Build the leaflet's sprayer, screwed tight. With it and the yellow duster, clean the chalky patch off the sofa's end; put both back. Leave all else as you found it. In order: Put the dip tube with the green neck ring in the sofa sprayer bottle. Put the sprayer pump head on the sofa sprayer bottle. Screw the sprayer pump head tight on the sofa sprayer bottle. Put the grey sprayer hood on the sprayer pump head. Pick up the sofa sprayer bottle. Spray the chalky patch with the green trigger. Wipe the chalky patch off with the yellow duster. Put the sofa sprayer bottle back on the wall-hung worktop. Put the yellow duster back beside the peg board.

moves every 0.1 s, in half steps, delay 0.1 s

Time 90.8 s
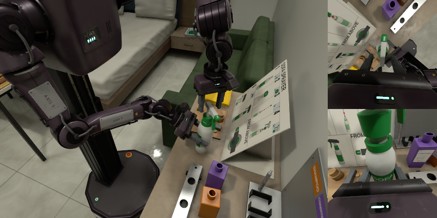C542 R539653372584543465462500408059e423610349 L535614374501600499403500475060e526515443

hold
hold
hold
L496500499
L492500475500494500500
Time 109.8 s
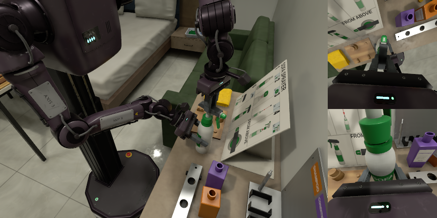C542 R539653372583543465462500408059e423611350 L535614374500600499427499432020e528520444

hold
hold
L499522502
L497516503
L497508503
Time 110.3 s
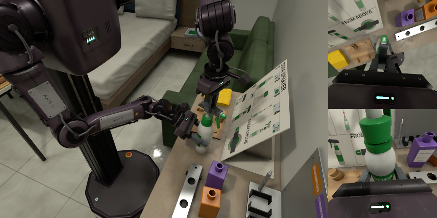C542 R539653372583543465462500408059e423611350 L535614374500600499427499432020e528520443

L499500502
L499494502
L499490502
hold
hold
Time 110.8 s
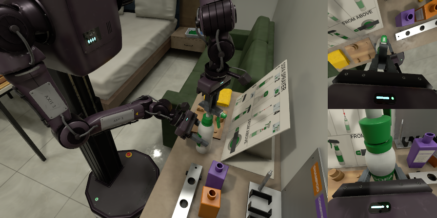C542 R539652372584543465462500408059e423611350 L535614374500600499427499432020e528520444

hold
L498494499
hold
hold
L497498500
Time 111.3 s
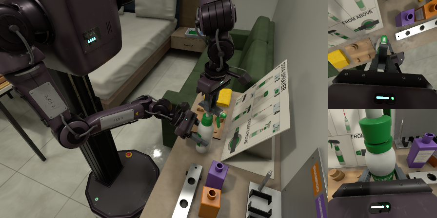C542 R539652372584543465462500408059e423611350 L535614374500600499427499432020e528520444

L499500502501500498525
L499500502
hold
hold
hold
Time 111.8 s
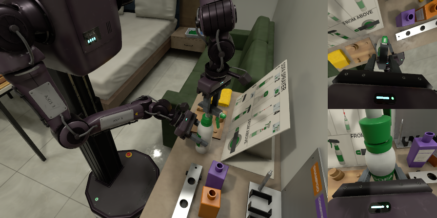C542 R539653372584543465462500408059e423611350 L535614374500600500427500432045e528520444

hold
L496498502
L496484502e497486500
L497466503500500500540
L497456516500504500540
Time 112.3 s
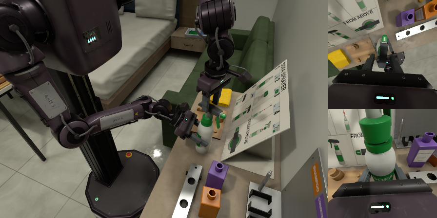C542 R539653372584543465462500408059e423610350 L535610374500600500427500432045e527517444

L493458533500510500540e492458532
L494468560498516499540e493458556
R497494500 L495482581497522500536e499478580
R499486502 L496498580493530499500
R497474503 L496508567488536495500
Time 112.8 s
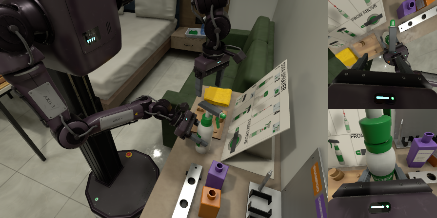C542 R539652372584543465462500408059e423611350 L535604388501600497417499444089e526510457

R492468504500498500500 L495518556484540494500e497524591
R485464509500492500500 L494520545481542492500
R469472521498482499500 L494522542478542492500
R454484534500472497500 L494520539479540493500
R444494542501466498500e456492440 L493516530484532494500
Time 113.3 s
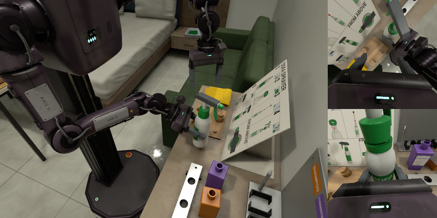C542 R533645377587542476474500403059e417610342 L534610404502597477401498483090e523517488

R442496545500464500500e460486436 L495510519488522495500
R442496542500462500500 L498506509494512498500
R440498544500462500500
R439498546501462498500
R441496547501464498500
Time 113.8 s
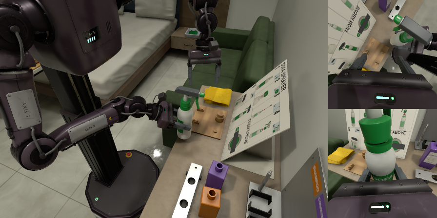C542 R517645390590542508509500400059e406605326 L534612406501596472400500494090e520520495

R451496537500472500500
R466498526498480499500
R481498513
R493498502500496500500 L497498500
R498498499
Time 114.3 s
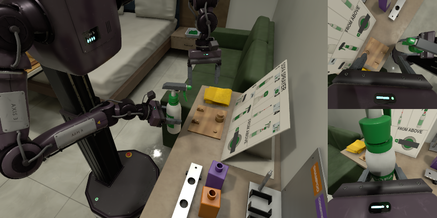C542 R509644396588542522525499403059e403603321 L534611406501596472400500494090e520520495

hold
hold
hold
hold
hold
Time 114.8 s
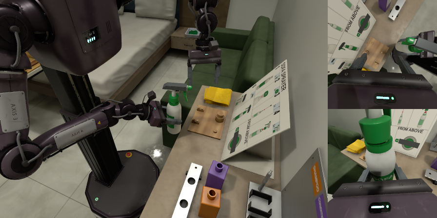C542 R510645396588543523525500403059e403602320 L534611406501596472400500494090e520520495

hold
hold
B498501503
B492503514
R497496500 B482507529
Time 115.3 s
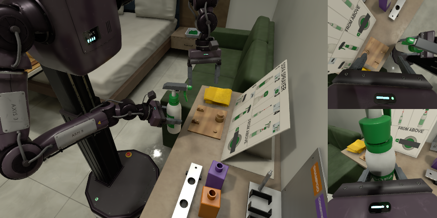C542 R509645398587543524527500404059e403602321 L533612409502596472400500492090e518520498

B472511544
B464513556
B459514565
B457515569
B458515568
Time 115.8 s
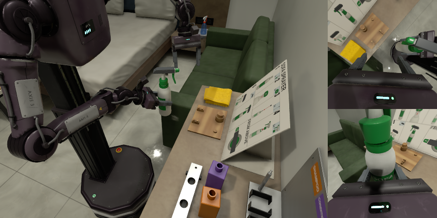C542 R497644429581543540544499410059e407602331 L518611444507596473404500473090e492520524

B461514562
B466512554
B474509542
B484506527
B494503511
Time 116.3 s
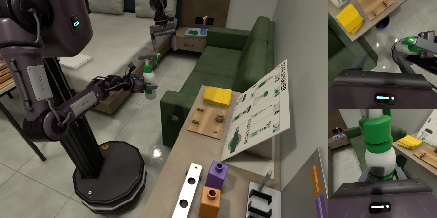C542 R478644459571542556562499422059e411602346 L495611479513596475411500454090e448520553

hold
hold
hold
hold
hold
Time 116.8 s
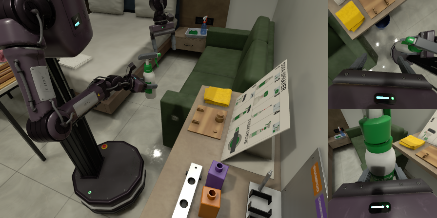C542 R479645459571543556562500422059e411602347 L496612478513596475411500454090e447520554

hold
hold
hold
hold
hold
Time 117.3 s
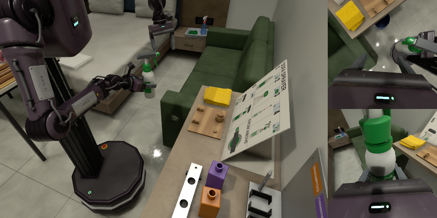C542 R478645459571543556562500422059e411602347 L496611479513596475411500454090e447520554

R496500499 L496500499
R496506499e500508500 L496506499e501510498
R496514499e501518498 L496516499e501518498
R497522497e503528500 L498524499e503526497
R498530499e503534500 L500530497e503534497
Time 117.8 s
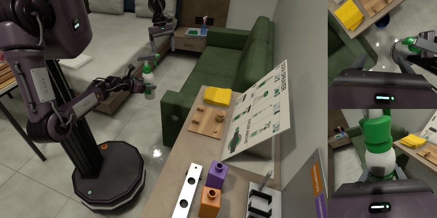C542 R478648459571543556562500422059e411606347 L496615479513596475411500454090e447523554

R498538499e502540501 L498538499e503540497
R498544499e502542501 L496546499e504544498
R497550497e500542503 L497550497e505546497
R497546497e500542503 L497548497e505544497
R498540499e502542501 L498542499e501542498
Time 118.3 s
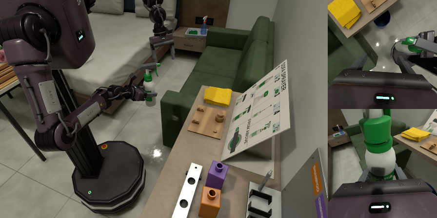C542 R478660459571543556562500422059e411615347 L496627479513596475411500454090e448533554

R498536499e503542500 L498538499e501542498
R498540499e502542501 L497540500e501544498
R497540497e500540500 L497538500e501542498
R496538499e500540500 L497540497e503540497
R496536499e503540500 L497538497e503540497
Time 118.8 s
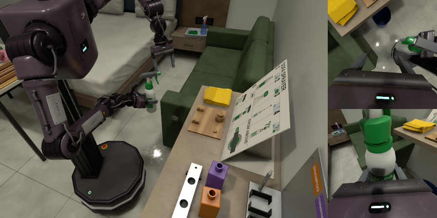C542 R478672459571543556562500422059e411627347 L496638479513596475411500454090e448545554

R498538499e503540500 L498540499e503542497
R500538497e503540500 L498538499e501540498
R498536499e501540498 L498536499e501540498
R498538499e500540500 L497538497e501540498
R498538499e500540500 L497540497e503540497
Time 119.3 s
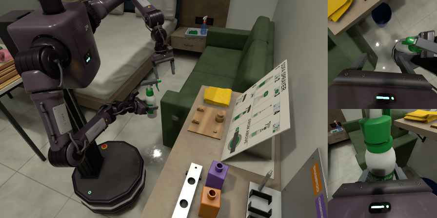C542 R478683459571543556562500422059e411638347 L496649479513596475411500454090e448556554

R496536499e501540498 L498538499e501540498
R497536500e503540500 L498538499e501542498
R498538499e503540500 L497538500e501540498
R498538499e500540500 L497540500e501540498
R498538499e500540500 L498540499e503540497
